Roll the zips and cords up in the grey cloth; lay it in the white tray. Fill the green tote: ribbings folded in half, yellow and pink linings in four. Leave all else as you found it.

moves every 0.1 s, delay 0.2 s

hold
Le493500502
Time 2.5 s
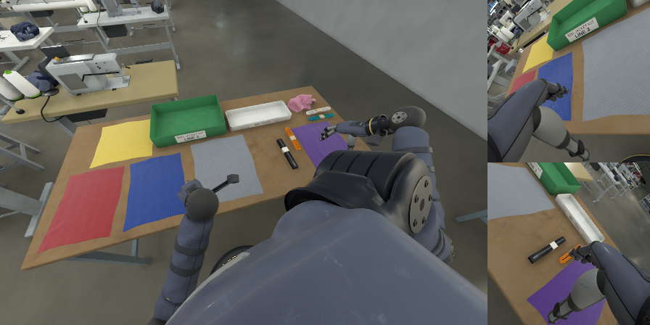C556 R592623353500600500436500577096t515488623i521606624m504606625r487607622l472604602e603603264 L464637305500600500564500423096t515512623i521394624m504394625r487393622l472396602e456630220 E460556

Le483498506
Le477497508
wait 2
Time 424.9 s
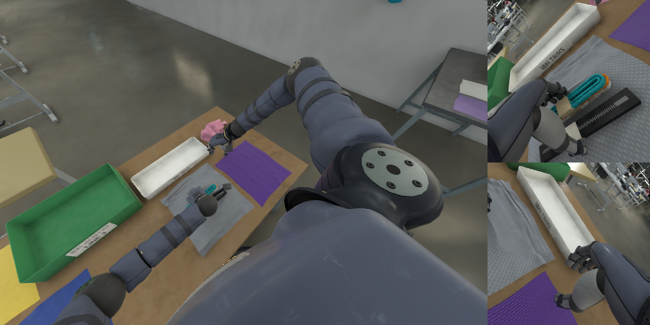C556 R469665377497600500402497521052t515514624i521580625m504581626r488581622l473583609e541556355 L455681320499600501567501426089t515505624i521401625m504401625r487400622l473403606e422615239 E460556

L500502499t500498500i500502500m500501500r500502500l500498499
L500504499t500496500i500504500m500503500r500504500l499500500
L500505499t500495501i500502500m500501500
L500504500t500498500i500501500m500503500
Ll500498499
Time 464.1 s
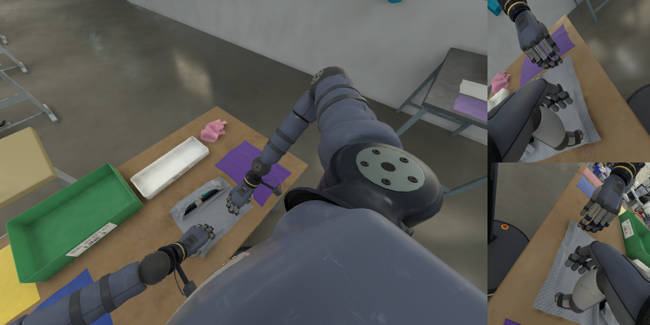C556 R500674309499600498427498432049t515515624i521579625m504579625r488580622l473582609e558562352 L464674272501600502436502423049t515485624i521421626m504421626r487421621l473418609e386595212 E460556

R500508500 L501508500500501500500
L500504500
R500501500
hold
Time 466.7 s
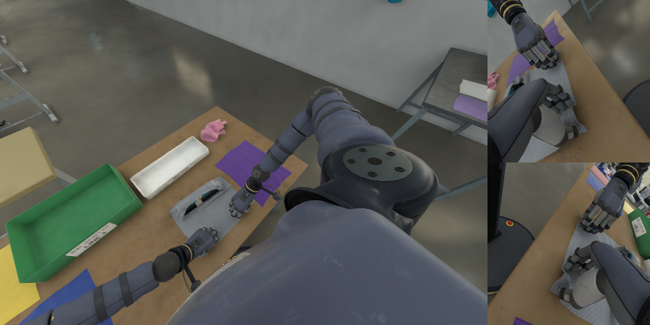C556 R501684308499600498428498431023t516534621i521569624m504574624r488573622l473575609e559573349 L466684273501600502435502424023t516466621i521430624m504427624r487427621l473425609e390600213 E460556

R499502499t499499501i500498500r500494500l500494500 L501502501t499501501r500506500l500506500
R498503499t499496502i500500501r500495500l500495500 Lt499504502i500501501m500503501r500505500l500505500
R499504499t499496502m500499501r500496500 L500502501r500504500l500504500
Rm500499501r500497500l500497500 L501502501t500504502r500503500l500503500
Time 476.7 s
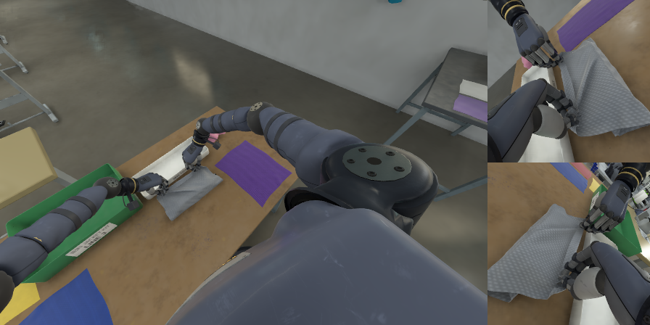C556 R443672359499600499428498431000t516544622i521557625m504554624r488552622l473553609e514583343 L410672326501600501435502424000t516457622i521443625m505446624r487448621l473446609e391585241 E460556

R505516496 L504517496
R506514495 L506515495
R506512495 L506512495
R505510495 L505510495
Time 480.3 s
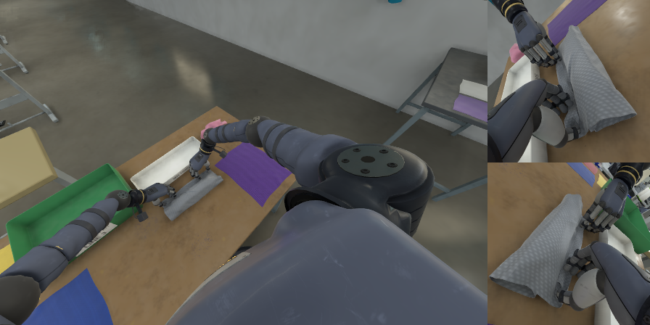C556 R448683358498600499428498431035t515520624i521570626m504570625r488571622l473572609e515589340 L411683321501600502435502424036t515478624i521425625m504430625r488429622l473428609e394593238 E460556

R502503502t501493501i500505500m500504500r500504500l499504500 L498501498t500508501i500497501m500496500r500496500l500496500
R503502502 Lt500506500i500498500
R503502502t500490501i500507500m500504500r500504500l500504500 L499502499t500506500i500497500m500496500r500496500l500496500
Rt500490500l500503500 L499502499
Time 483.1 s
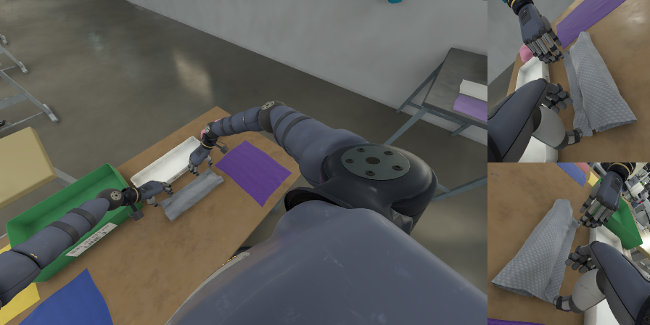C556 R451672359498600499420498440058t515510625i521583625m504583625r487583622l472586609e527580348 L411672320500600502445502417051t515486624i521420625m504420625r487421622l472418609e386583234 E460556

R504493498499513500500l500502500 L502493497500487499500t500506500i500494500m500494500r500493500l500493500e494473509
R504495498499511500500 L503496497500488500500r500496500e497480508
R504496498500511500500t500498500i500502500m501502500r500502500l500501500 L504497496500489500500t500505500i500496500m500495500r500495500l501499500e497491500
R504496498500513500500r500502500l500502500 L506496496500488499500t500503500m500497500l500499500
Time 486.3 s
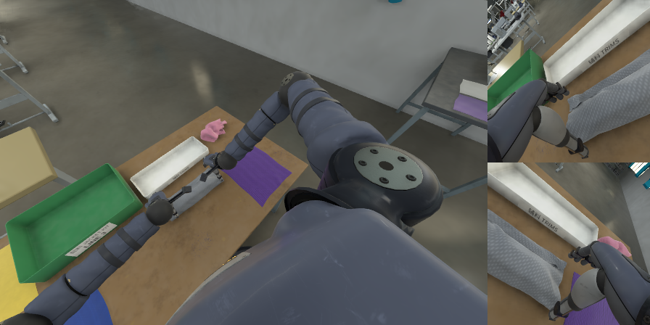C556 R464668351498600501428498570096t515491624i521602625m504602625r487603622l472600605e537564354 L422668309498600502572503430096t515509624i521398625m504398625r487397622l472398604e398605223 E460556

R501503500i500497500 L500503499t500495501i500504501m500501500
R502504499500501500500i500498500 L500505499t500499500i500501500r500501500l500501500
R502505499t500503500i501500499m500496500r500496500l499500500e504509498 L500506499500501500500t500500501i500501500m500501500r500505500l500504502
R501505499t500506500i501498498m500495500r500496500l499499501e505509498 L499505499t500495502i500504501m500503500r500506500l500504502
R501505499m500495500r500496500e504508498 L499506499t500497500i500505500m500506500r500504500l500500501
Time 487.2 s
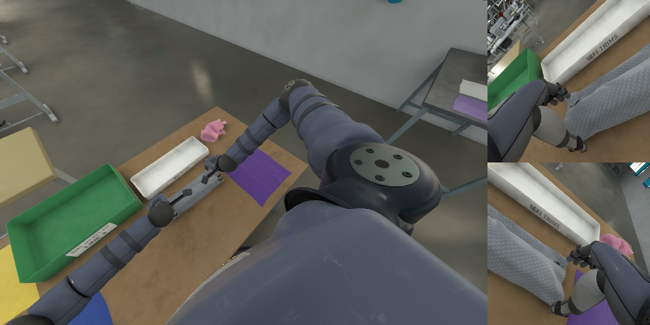C556 R465672351498600501429498570082t515500625i521598626m504595625r487596622l472596607e540570352 L421672309498600502571503429079t515499625i521406626m504405625r487406622l473406607e398606222 E460556

R501505500t500497499i500499499 L500506500500501500500t500497500i500504500m500505500
R501506500t500499500m500499500 L500506500i500504500
R501506499t500505501i500496501m500499500 L500506500t500495500i500502500
R501506499t500501500i500499500 L499506499t500499500
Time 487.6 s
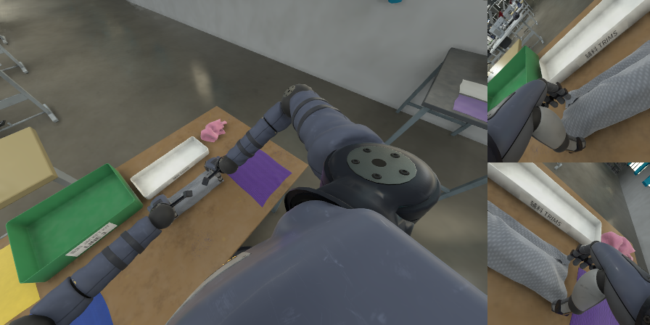C556 R465674351498600501430498571078t515501624i521596625m504592625r487593622l473593608e540573352 L421675309498600502570503429070t515495624i521410626m504411625r487411622l473410609e399607222 E460556

R500505499t500505500i500497500m500498500 L499505500
R500505499t500498499m500499500 L500505500i500499500r500501500
R500506499t500501500i500499500m500499500 L501505500i500501500
R500506500t500497500i500499500m500501500 L500506500
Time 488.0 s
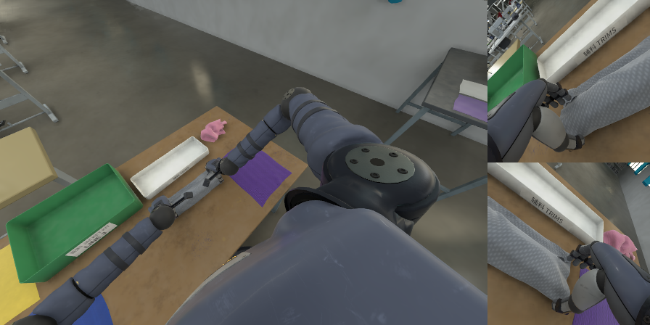C556 R466677350498600501430498571071t515505625i521592625m504591625r487593622l472594607e540575351 L421677309498600502570503429067t515493624i521412626m504412625r487411622l473410609e400608222 E460556

R500505500 L500506500
R500505500 L500506499
R500506500 L500506499
R501506500 L500506500
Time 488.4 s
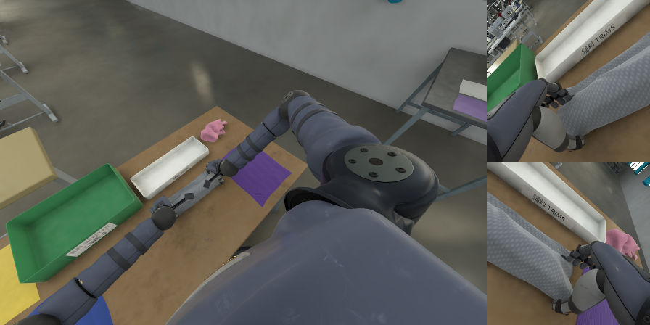C556 R466679350498600501430498571074t515503625i521592625m504591625r487593622l472594607e540576350 L421680309498600502570502429066t515494624i521413626m504412625r487412622l473410609e401609222 E460556

R501506500 L500505500
R500505500 L500505500e500499502
R500503500
L499501500
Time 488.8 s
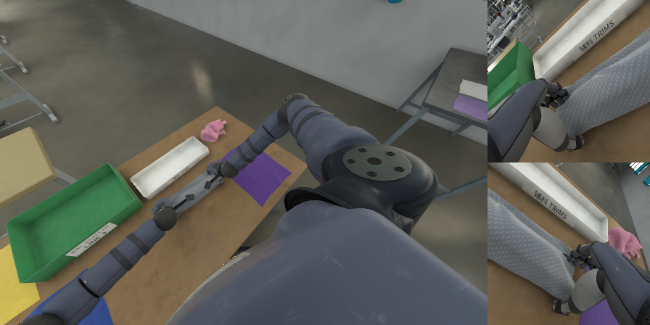C556 R466682350498600501430498571074t515502625i521592625m504592625r487593622l472594607e539578350 L421682308498600502570502429066t515494624i521413626m504412625r487412622l473410609e401609222 E460556

hold
R500500500
hold
R499502500 L500502500
R499504500t500502500i500498500m500498500r500497500l500498501 L500503500t500498500i500502500m500502500r500502500l500502500
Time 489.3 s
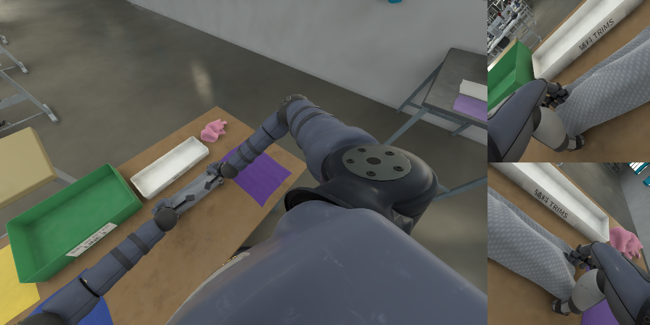C556 R466683350498600501430498571074t515502625i521592625m504592625r487593622l472594607e539579350 L421683309498600502570503429066t515494624i521413626m504412625r487412622l473410609e401609223 E460556

R499504500t500503500m500499500r500494500l500495502 Lt500495500m500501500r500505500l500505500
Rt501511500i500494500m500497500 Lt501489500i500505500m500503500r500505500
Rt501519500i500491501m500495500r500496500l500495501 Lt501484500i500506500m500504500r500505500l500504500
Rt501516500i500493500r500497500l500497500 Lt500499500i500502500m500503500r500500499l500499500
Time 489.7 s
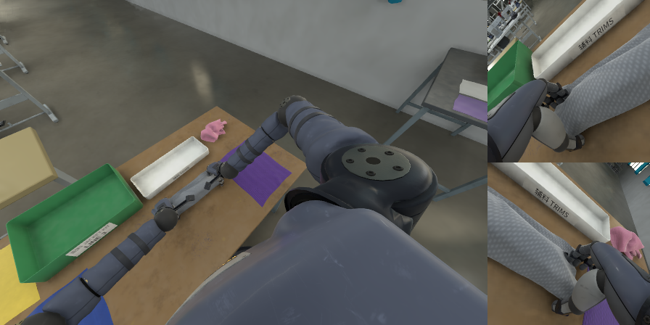C556 R465684351498600501430498571072t514503624i521589625m504590625r487588622l472590609e538579350 L421683309498600502570503429062t515491624i521415626m504413625r487416622l473415609e401609223 E460556

Rt501515500i500494500m500495500r500495500l500496500 Lt500498500i500502500m500502500r500505500l500504500
Rt500498500i500502500m500499500r500499500l500500499 Lt500496500i500504500m500503500r500506500l500506500
R499502501t500494500i500503500r500501500l500502500 Lt500497500i500503500r500504500l500505500
Rl500502500 Lt500501500i500501500m500501500r500499500l499499500
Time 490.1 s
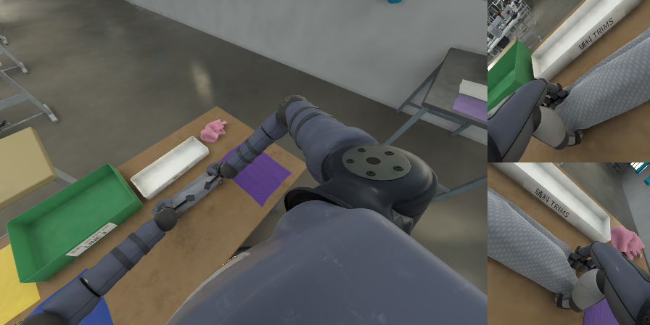C556 R465683350499600501430498571054t515514625i521582626m504585625r487583622l473585609e538579350 L421683309498600502570502429052t515485624i521418626m504417625r487421622l473419609e401609223 E460556

Rt500493499 Lt500504500i500498500r500495500l499495500
Rt500493499 Lt500505500l500496500
L500500500t500505500i500498500l500497500
R501501499t500499500i500498500m500498500r500498500l500498500 Lt500503500i500500499m500501500r500501500l500501500
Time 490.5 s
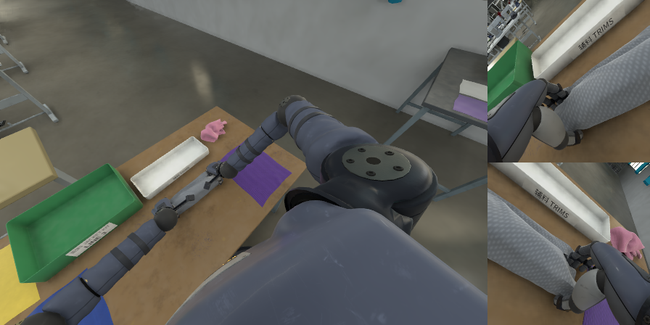C556 R465683351498600501430498571061t515509624i521585626m504585625r487586622l473587609e538579350 L421683309498600502570502429052t515486624i521419626m504418625r487418622l472416609e401609223 E460556

Rt501506501i500499500m500499500r500495500l500495500 L500501500i500501500
Rt501512500i500496500m500498500 L500501500t500499500r500502500l500503500
R500502500t501515500i500495500m500497500r500496500 Lt500494500i500502500m500501500r500505500l500505500
Rt501513499l500499500 Lt500491500i500504500m500502500
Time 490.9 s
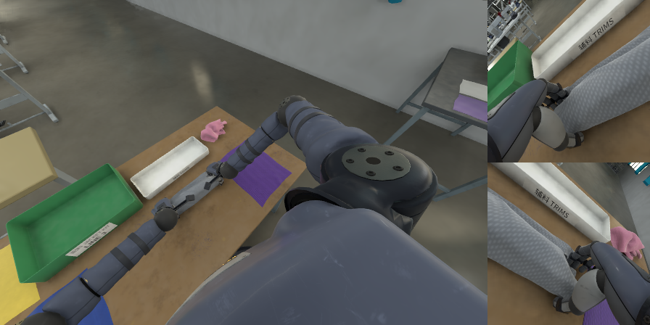C556 R465683350498600501430498571060t515509624i521583626m504584625r487582622l473583609e538579350 L421683309498600502570502429055t515489624i521419625m504419625r487419622l472417609e401609223 E460556

Rm500496499r500496500l500497500 L500502500r500504500
R499501501t500505500i500498500m500497500r500496500l500496500 Lt500492499i500504500m500503500r500503500l500503500
Rt500501500m500498500r500498500l499497500 Lt501494499i500503500m500503500r500504500l500504500
Rt500496500i500501499m500501500r500502500l499502500 L499501501t501496500r500504500
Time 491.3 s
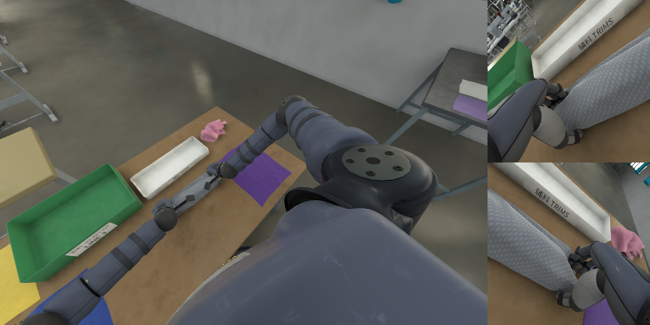C556 R465684350498600501430498571045t515519624i521579626m504580625r487578622l473580609e538579350 L421683309499600502570502429046t515483624i521422625m504421625r487424622l473422609e401609223 E460556

Rt500494500i500503499m500502500r500505500l500505500 Lt500499500i500502500m500502500r500504500l500503500
Rt500493500i500503500 Li500502500m500502500l500503500
Rt499493500 Lr500502500
Rt499496501i500498500m500498500r500499500l500499500
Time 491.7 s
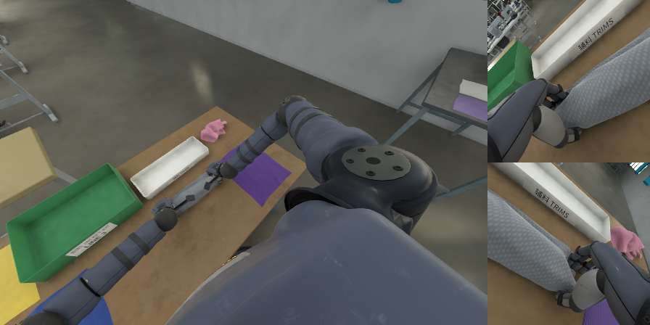C556 R465683350498600501430498571050t516516624i521581625m504581625r487581622l473583609e538579349 L421683309498600502570502429041t515480624i521424625m504424625r487428622l473426609e402609223 E460556

Ri500498500 Lt500501500r500499500l500499500
Rt500503500i500499500m500499500r500495500l500495500 Lt500502500i500499500m500499500r500496500l500496500
R500502500t500508499i500497500m500499500r500495500l500495500 Lt500504500m500498500r500493500l500493500
Rt501509499
R500501500 Lt500504501i500499500
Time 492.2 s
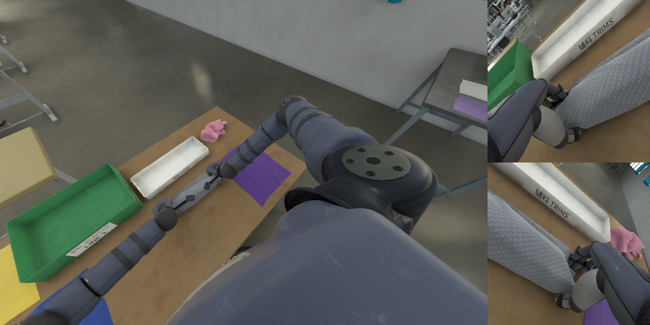C556 R465683350498600501430498571050t515514624i521580625m504580625r487578622l473579609e538579350 L421683309498600502570503429042t515481624i521424625m504424625r487426622l473424609e401609223 E460556

Rt500507500i500498500m500498500r500498500l500498500 L499501500t500500501i499500500m500501500r500502500l500502500
Rt500505500i500497500m500497500r500497500l500497500 Li500501500r500501500l500501500
R499501501 Lt500498500i500503500m500503500r500503500l500503500
R499501501t500507499i500495500m500497500r500497500l500497500 Lt500493499m500501500r500505500l500505500
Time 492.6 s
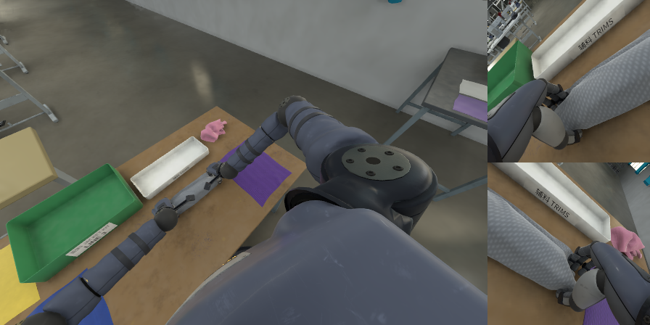C556 R465683350498600501430498571042t515521624i521577625m504578625r487575622l473577609e538579350 L421683309498600502570502429044t515483625i521423625m504423625r487424622l473422609e401609223 E460556

Rt500505500i500497500r500497500l500497500 Lt501487497i500506499m500503499
Rt500503500m500498500r500497500 Lt501484497i500507499m500503499r500504500l500504500
Rm500498500r500497500l500497500 L500501500t500491498r500503500l500503500
Rt501500500r500497500l500497500 Lt500499500i500503500m500502500r500503500l500503500
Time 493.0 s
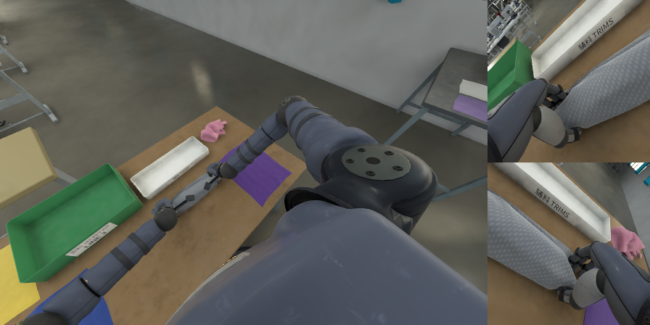C556 R465683350498600501430498571034t515525624i521573625m504575625r487571622l473573609e538579350 L421683309498600502570502429033t516474623i521427625m504426625r487429622l473427609e401609223 E460556

Rt500499500 L500501500t499503501m500502500r500504500l500504500
Lt500504501
R499502500 Lt500504501i500499500
L500502500t500503501m500500501
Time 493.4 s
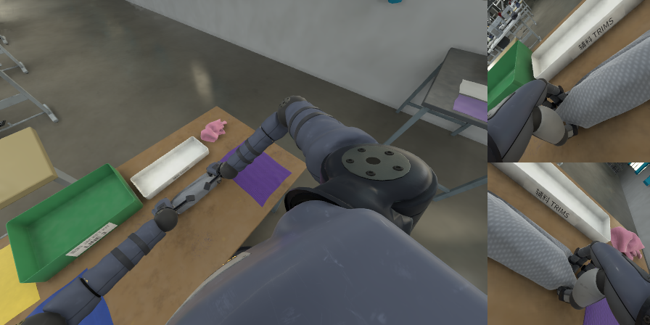C556 R465683350498600501430498571033t515525624i521573625m504573625r487568622l473570609e538579350 L421683309498600502570503429026t516471623i521430625m504429624r488432622l473430609e401609223 E460556

R500502500
Lt500502501
Rt500499501
Rt500498501r500501500l499501500 L500501500t500503501m500499500r500499500l500499500
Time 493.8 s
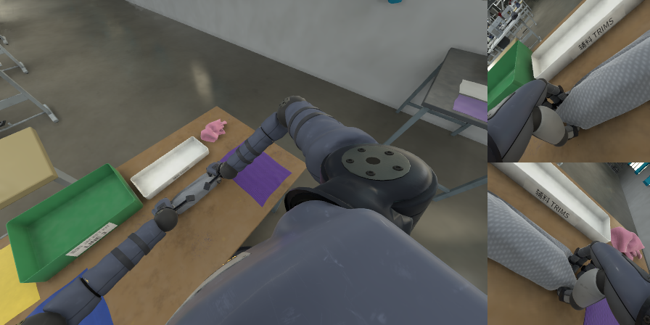C556 R465684350498600501430498571033t515525624i521573625m504573625r487568622l473570609e538579350 L421683309498600502570503429028t515472623i521430625m504430625r488434622l473431609e401609223 E460556

Ri500499500m500498500r500504500l499504500 Lt500504501i500500501r500497500l500497500
Rt501503500i500497500m500499500r500499500l500499500 L500502500m499500500r500496500l500496500
Rt501507499i500495500m500498500 Lt500502500i500502500m500502500r500498500l500498500
R500502500t501512497i500493498m500497499l500496500 Lt500498500i500501500m500501500r500503500l500503500
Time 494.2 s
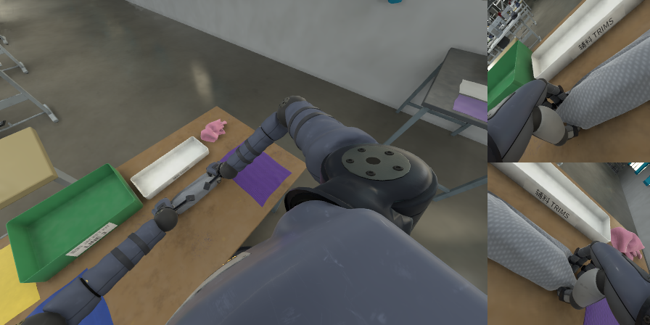C556 R465683350498600501430498571033t515524624i521572625m504572625r487570622l472572609e538579350 L421683309498600502570503429029t515473624i521430625m504429625r488432622l473430609e401609223 E460556

Rt502515496i500492498m500496499r500498500 L500502500t500493499i500503499m500502500
Rt501515496i500492498m500495499r500498500l500497500 Lt501488497i500505499m500503499
R499501500t501509498i500495499l500498500 Lt501484496i500508498m500504499r500502500l500502500
R499501500t500504499r500497500l500497500 L500501500t501489497r500502500l500502500
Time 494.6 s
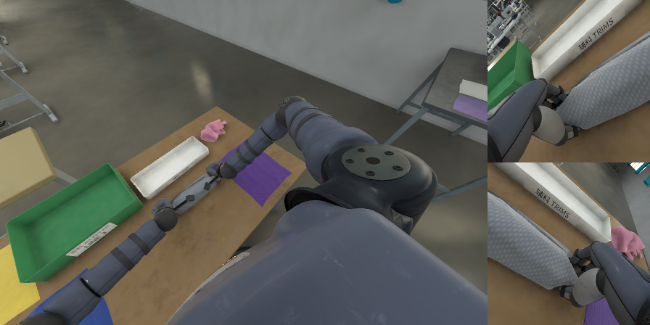C556 R465684350498600501430498571013t516538621i521564624m504568624r487567622l472568609e538580349 L421683309498600502570503429022t515468623i521432625m504431625r488434622l473432609e402609223 E460556

R500502500t500499501i500499500r500497500 Lt500496500i500504500r500502500
Rt499496502i500500501m500500501r500497500l500497500 Lt500502501i500501500r500502500l499503500
Rt499494502i500502501 L500501500t499505502i500500501r500502500
Rt499494502i500502501r500498500 L500502500t499505502m500500501r500503500l500503500
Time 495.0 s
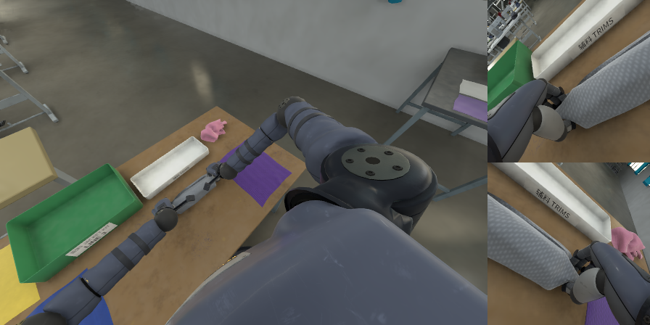C556 R465684350498600502430497571008t516540621i521562623m504566623r487564622l472566609e538580349 L421683309498600502570503429009t516459621i521436624m504434624r488436622l473433609e402609223 E460556

Ri500502501l500498500 Lt499505502i500499501r500502500
Rt500495502i500502501l500499500 Lt500504501
R501502500 Lm500501500r500501500l500501500
Rt500495502r500501500l500501500 Lt500503500r500499500l499500500
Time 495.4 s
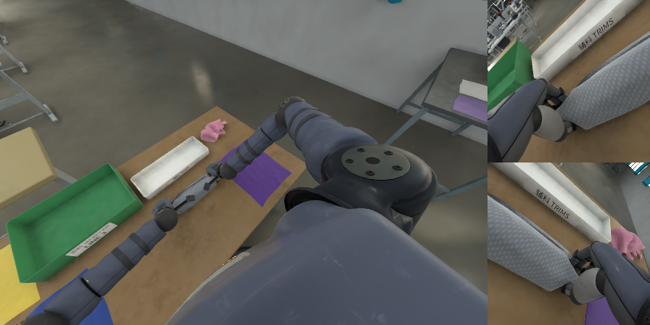C556 R464684350498600502430497571013t516536622i521563624m504566624r487561622l473563609e538580349 L421683309498600502570503429015t515465623i521436625m504435625r488438622l473437609e402609223 E460556

R500502500t499493502i500502501m500500501r500503500l500503500 Lt500504501m500500501r500497500l500497500
Rt499492502r500504500l500504500 Lt500506501r500496500l500495500
Rr500504500l500504500 Lm500499500r500496500
Rt500492501i500501500r500502500 Lt500506501m500499500r500498500
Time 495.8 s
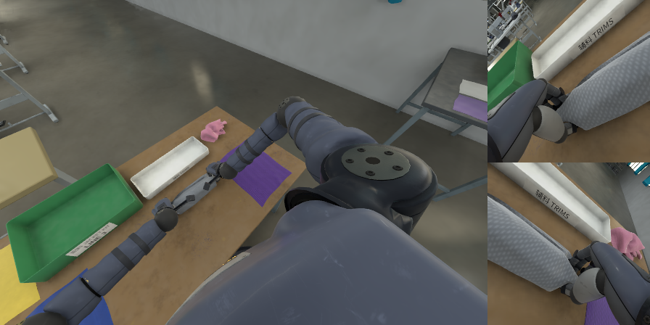C556 R464684351498600502430497571015t515535623i521564625m504566625r487564622l473566609e538580349 L421683309498600502570503429017t515467624i521436625m504435625r488436622l473434609e402609223 E460556

Rt500491501 Li500498500
Rt500491501m499500500 Lt500506501
Rt499491501
Li500498501
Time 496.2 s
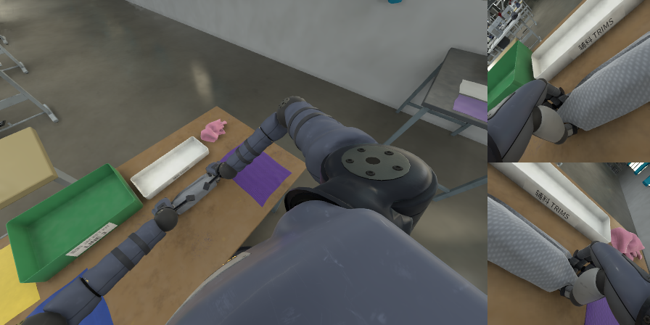C556 R464684351498600502430497571020t515531624i521565625m504565625r487566622l473568609e538580349 L421683309498600502570503429019t515469624i521435625m504435625r488434622l473432609e402609223 E460556

Rt500499501i500496500m500496500r500496500l500496500 Lt500501501i500502500m500502500r500503500l500503500
R502501499t500504499i500497499m501498499r500494500l500494500 L500501499t500496500i500502500m500501500r500505500l500505500
R502500499t501514497i500492498m501496499 L500500499t501486496i500507498m500504499l500505500
Rt502523492i500488496m501494498r500496500l500496500 Lt502476492i499512497m500506498r500504500l500504500
R499499500t502521492 Lt502478491i499512496m500507497l500503500
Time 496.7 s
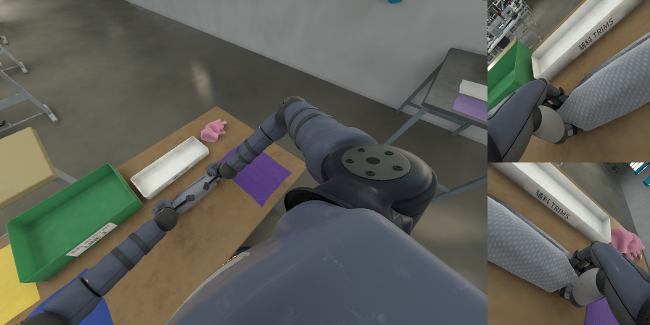C556 R465683350498600501430498571016t515531623i521562625m504563625r487562622l473564609e538580349 L421683309498600502570503429018t515469624i521436625m504436625r488438622l473435609e401609223 E460556

Rt502514494i499492497m500495498r500498500l500498500 L500499500t502486494m500505498r500502500
R500499500t501512495i499491497r500498500l500498500 Li500509497m500504499r500502500l500502500
Rm500496499r500498500l500498500 Li500510497r500502500
Rr500498500l500498500 Lt501489496r500502500l500502500
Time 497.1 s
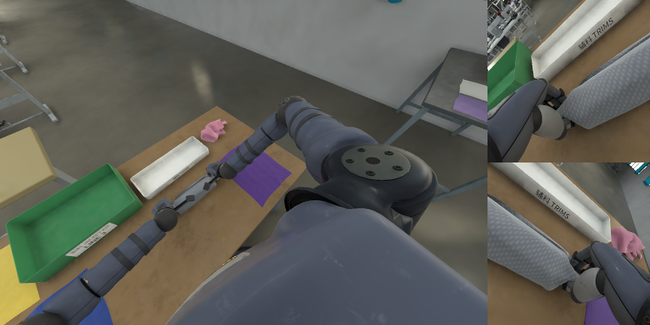C556 R465683350498600501430498571000t516544620i521558624m505558623r487558622l473561609e538579349 L421683308498600502570502429000t516455620i521440624m504442623r488441622l473439609e402609223 E460556

Rt502513495i499489497m500496499r500498500l500498500 Lt501488495i499511496m501503499r500502500l500502500
Rm500496499r500498500l500498500 Lm501504499r500502500
Lt501487494i499512496l500502500
Rt502514494i500488496m500495499r500498500l500498500 Lm500504499
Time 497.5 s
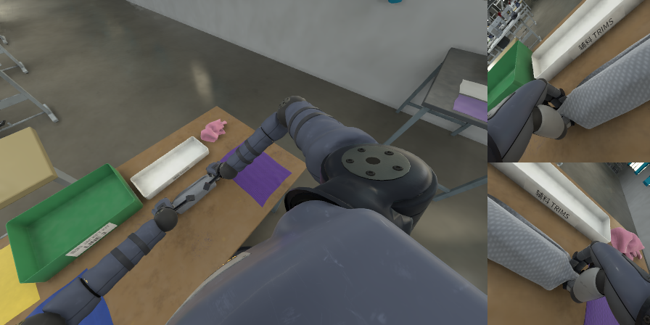C556 R465683350498600501430498571000t516544621i520558625m504557624r487555622l473558609e538579349 L421683309498600502570503429000t516455620i521440624m504443624r488444622l473442609e401609223 E460556

Rt502515494i500487496 Lr500501500
Ri500487495m500495498r500498500l500498500
Rt502516493i499487495m500495498 Li500513496m500504498r500501500
R500500500i499486495m500495498r500498500l500498500 Ll500501500
Rt502516493 Lt501486494
Lm500505499r500501500
Rt502517493m501495498
Rr500499500 Li499513495
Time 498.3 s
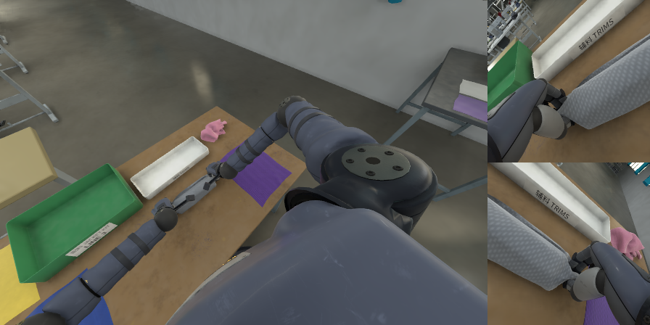C556 R465683350498600501430498571000t516544622i522558626m504555624r487552622l473554609e538579349 L421683309498600502570503429000t517455621i522440625m504444624r488446622l473444609e401609223 E460556

Ri498485494l499499500 Lt501485493i499514495r500501500l500501500
Rt502517492m500494498 Lm501505498
L500500500
R500498500 L500499500t501484493
R500496500 L500497500
R500494500t502518492 L500494500
R500493500 L500492500r500501500l499501500
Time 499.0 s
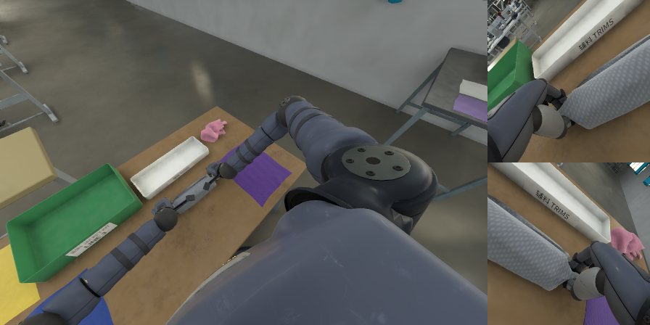C556 R465683350498600501430498571000t515544622i520558626m504555625r487551622l472553609e539579350 L421683308498600502570502429000t517455621i522440625m504445625r488447622l473445609e401609222 E460556

R500492500i500484494 L500492500m500505498
R500491500r500499500l500499500 L500491500i498515495
R499490500 L500490500t501484493
R499490501m501494497 L501490500
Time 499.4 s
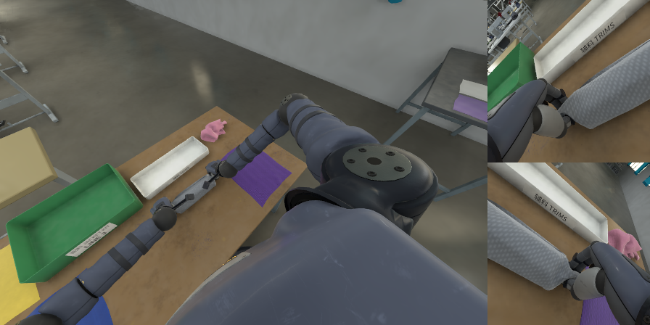C556 R465680350498600501430498571000t516544622i521558626m504555625r487551622l472553609e540577350 L421680308498600502570503429000t517455621i522440625m504445624r488447622l472445609e400608222 E460556

R500490500 L501491500m500505498l500501500
R500491500 L500491500t501483492i500516494r500501500
R500491500 L500490500
R499491500e499491503 L500491500
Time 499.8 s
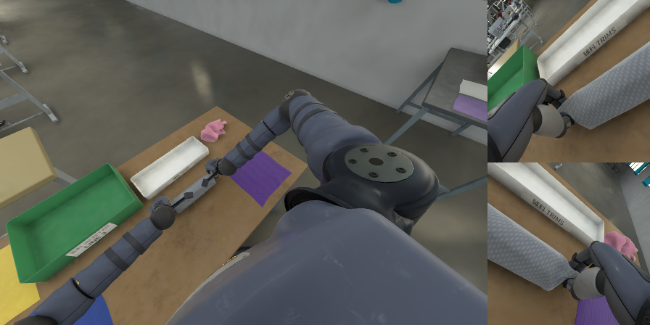C556 R464675350498600501430498571000t516544622i521558626m504555625r487550622l472552609e541574351 L421676308498600502570502429000t516455622i520440626m504446625r488448622l472446609e399607222 E460556

R500492500 L500492500t501483492
R499493500 L500494500
R500495500 L500495500
R500497500
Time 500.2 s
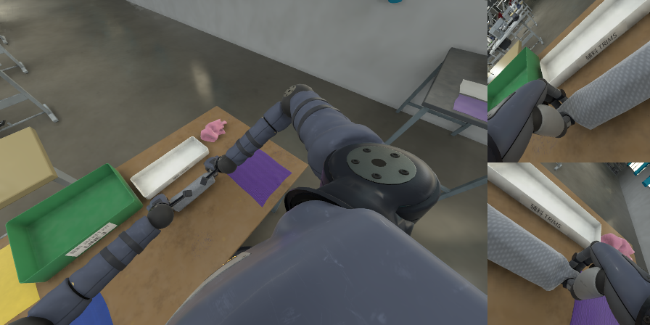C556 R464672350498600502430498571000t516544622i521558626m504555625r487550622l472552609e541571352 L421672309498600502570503429000t517455622i522440626m504446624r488449622l472446609e398606222 E460556

L500498499
R500499500
L500500500
hold
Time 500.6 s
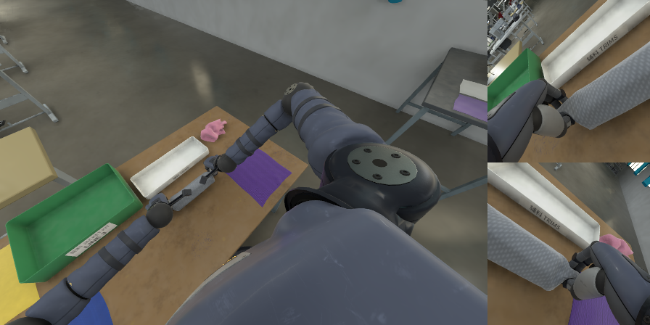C556 R464671350498600501430498571000t516544622i521558626m504555625r487550622l472552609e541571352 L421671308498600502570503429000t517455622i522440626m504447624r488449622l472446609e398606222 E460556

hold
hold
hold
hold
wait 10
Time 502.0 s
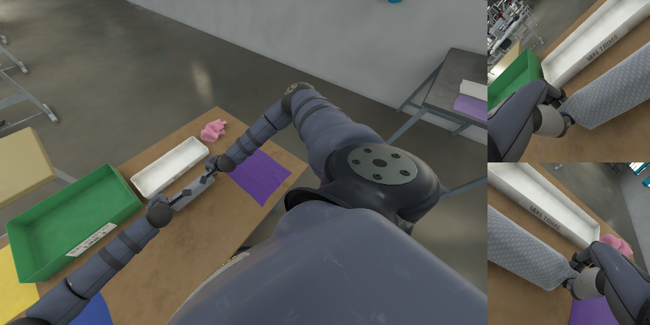C556 R464671350498600501430498571000t516544622i521558626m504555625r487550622l472552609e541571352 L421671309498600502570503429000t517455622i522440626m504447624r488449622l472446609e398606222 E460556

R500499500 L500499500
Re502501501 Le496501502
Re503503502 Le495505502
Re504505502 L500499500e495509501
Re505505503 Le495511501
Re505506503 Le495513501
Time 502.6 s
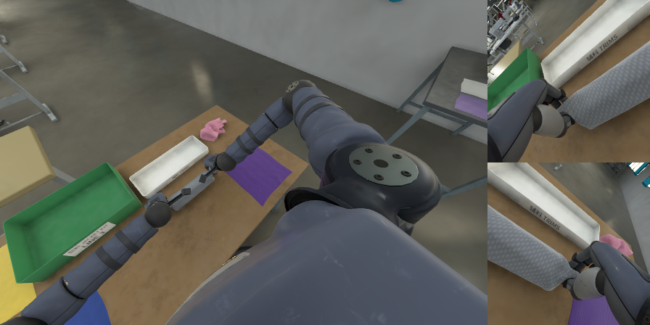C556 R464667350498600501430498571000t516544622i521558626m504555625r487550622l472552609e542569353 L421667309498600502570503429000t517455622i522440626m504447624r488449622l472446609e397605222 E460556

Re505506503 L500499499e495513501
Re505506502 Le495513501
Re505506502 Le495512502
Re504506501 L500500500e496511502
